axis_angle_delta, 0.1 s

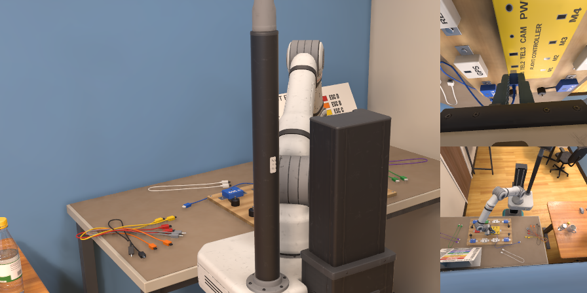R 524 -283 894, -4 54 -84, -100 -8 0, 14. Base. Camera -1044 737 1576, 85 -43 -29, -46 -89 -3

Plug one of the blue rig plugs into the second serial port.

position: -0.1 0.1 -0.3; rotation: 0.89 0.46 0.00 0.7; gripper: 0.0
